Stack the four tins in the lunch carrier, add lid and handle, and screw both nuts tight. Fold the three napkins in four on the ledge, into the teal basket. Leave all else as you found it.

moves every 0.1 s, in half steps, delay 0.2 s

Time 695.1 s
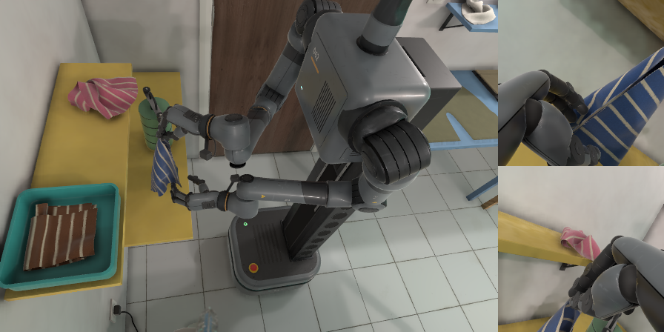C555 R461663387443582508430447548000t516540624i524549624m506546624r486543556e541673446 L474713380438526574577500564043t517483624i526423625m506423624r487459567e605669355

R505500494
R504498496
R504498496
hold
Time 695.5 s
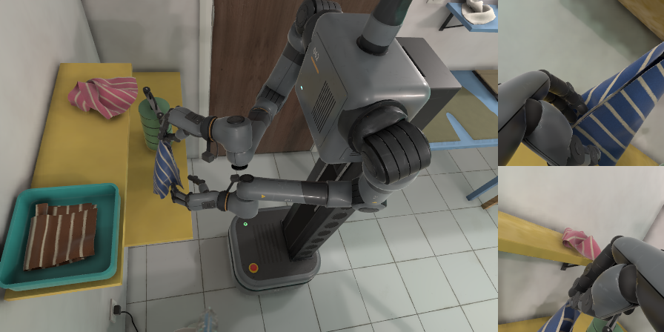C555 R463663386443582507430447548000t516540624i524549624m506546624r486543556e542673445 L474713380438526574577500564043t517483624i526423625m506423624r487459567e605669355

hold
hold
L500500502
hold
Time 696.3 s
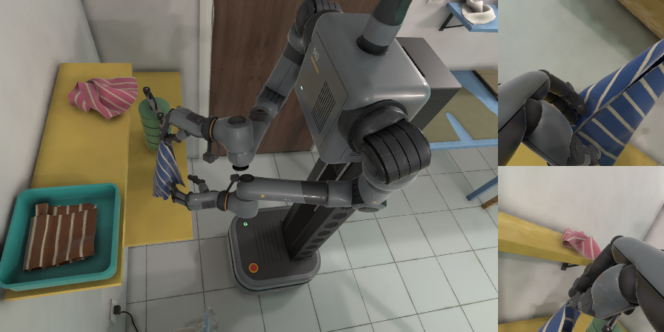C555 R463662385443582507430447548000t516540624i524549624m506546624r486543556e542673444 L474713380438526574577500564043t517483624i526423625m506423624r487459567e605669355

Lt500494500i500505500m500505500
hold
R500500500 Li500505500m500505500
Lt500495500i500505500m500505500
Lt500495500i500505500m500505500
Lt500495500i499505500m500505500
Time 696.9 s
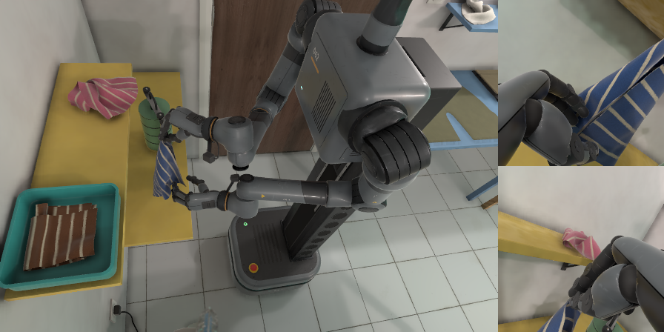C555 R463662385443582508430447548000t516540624i524549624m506546624r486543556e542673444 L474713380438526574577500564031t517477624i526429625m506430624r487459567e605669355

Lt500495500i499505500m500505500
Lt500495500i499505500m500505500
Lt500495500i499506500m500505500
Lt500495500i499506500m500505500
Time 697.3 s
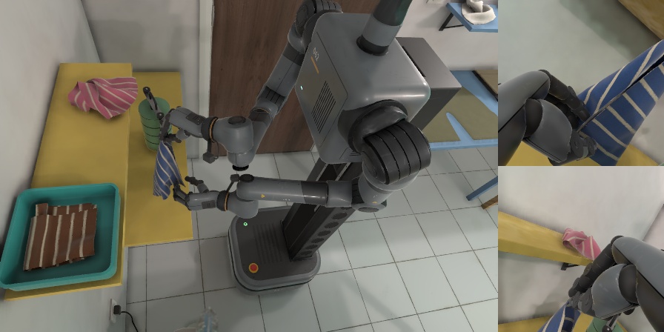C555 R463662385443582508430447548000t516540624i524549624m506546624r486543556e542673444 L474713380438526574577500564018t517471624i525436625m506436625r487459567e605669355

Lt500495500i499506500m500505500
Lt500494500i499506500m500505500
Lt500494500i499506500m500505500
Lt500494500i499507500m500505500
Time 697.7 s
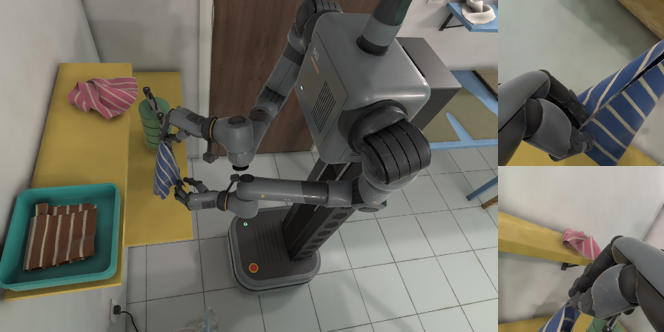C555 R463662385443582507430447548000t516540624i524549624m506546624r486543556e542673444 L474713380438526574577500564006t517465624i524443625m506442625r487459567e605669355

Lt500494500i499507499m500505500
Lt500493499i499507498m500506499
Lt500495499m500506499
Lt501489497m500504498
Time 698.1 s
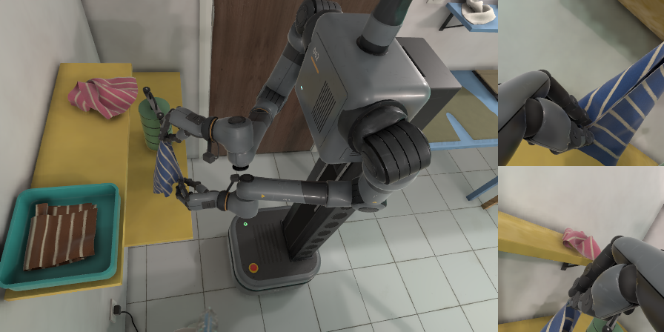C555 R463662385443582507430447548000t516540624i524549624m506546624r486543556e542673444 L474713380438526574577500564000t517463625i524447626m506446626r487459567e605669355

Lt502477492i499512496m500509495r500500498
Lt504467486i499517493m500513492r500500497
Lt505464483i498520492m500515491
Lr500500497
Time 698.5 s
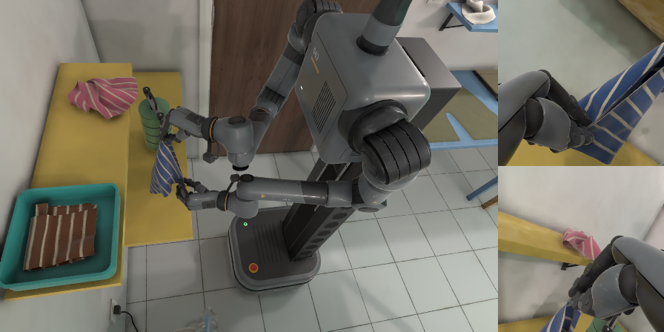C555 R463662385443582507430447548000t516540624i524549624m506546624r486543556e542673444 L474713380438526574577500564000t516462625i524447626m506448625r487459565e605669355

Lr500500497
Lt505464483r500500497
Lm500515491r500500497
Lr500500497
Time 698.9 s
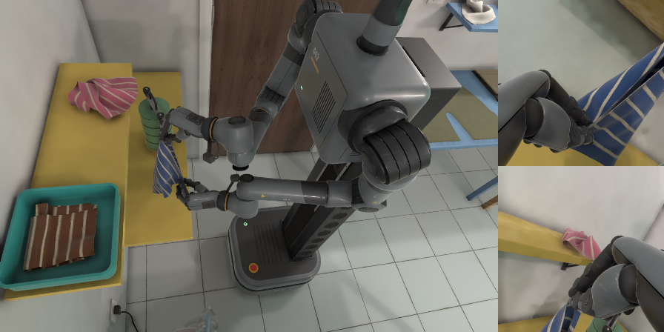C555 R463662385443582507430447548000t516540624i524549624m506546624r486543556e542673444 L474713380438526574577500564000t516462625i524448625m506448625r487459562e605669355

hold
Lr500499498
Lr500499498
hold
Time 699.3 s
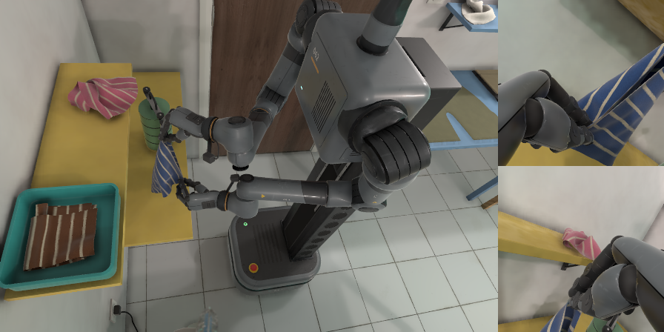C555 R463662385443582507430447548000t516540624i524549624m506546624r486543556e542673444 L474713380438526574577500564000t516462625i524448625m506448625r487459558e605669355

Lr500499499
hold
hold
hold
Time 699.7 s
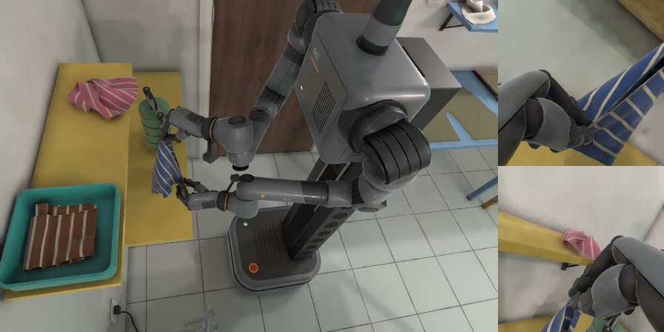C555 R463662385443582507430447548000t516540624i524549624m506546624r486543556e542673444 L474713380438526574577500564000t516462625i524448625m506448625r486458557e605669355

hold
L500498498498500500500
R502502504500494500500 L503496490494504499500e503502490
R503504508500488498500 L506494482490510499500
R505506511498484496500 L506494479488512499500
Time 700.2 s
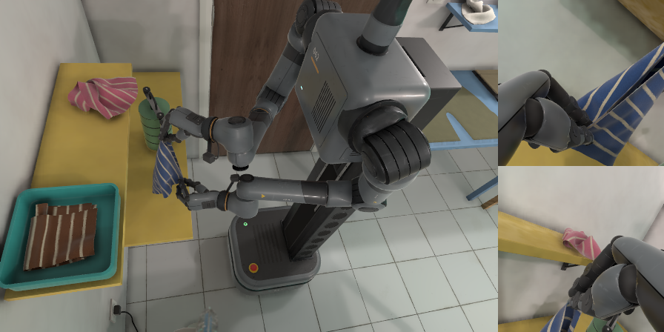C555 R463662385443582507430447548000t516540624i524549624m506546624r486543556e542673445 L474713380439527574577500564000t516462625i524448625m506448625r486458557e606669355

R505506511498484496500 L504492478488512499500
R505506513498484498500 L504492478488514499500
R505504513498486498500 L504494478488514499500e502504456
R505506511498486496500 L506494479488512501500
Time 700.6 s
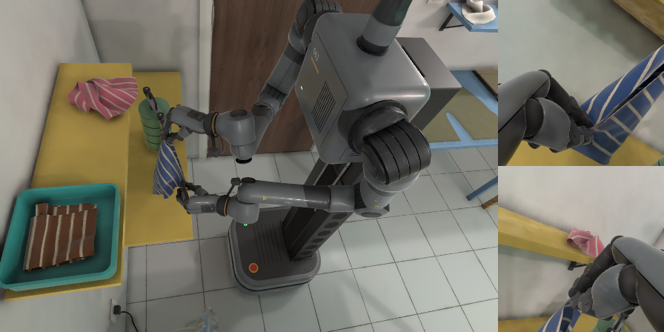C555 R464664387445583501424449541000t516540624i524549624m506546624r486543556e544674451 L476712376445533576582504557000t515462625i524448625m506448625r486458557e606670351

R505506511500484496500 L506492480488512501500
R505504513500486498500 L504486480486510499500
R504504517500488496500 L504482480482508498500
R504506519500488496500 L504480482480506498500e507498493
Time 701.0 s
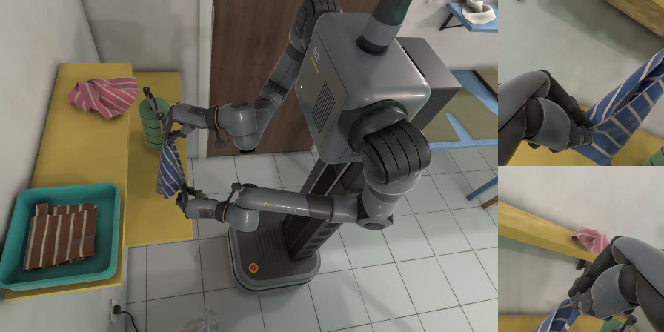C555 R465665390447585494419451531000t516541624i524549624m506546624r486543556e547673460 L477710371453542578587509548000t515461625i524449625m506448625r486458557e607670342

R506506517500488496500 L504478482478506498500e506498482
R507504515500488496500 L504478482480506498500e504498478
R505504515500488496500 L504478482480506498500e502498476
R504506517500488496500 L502480482480506498500e501500472
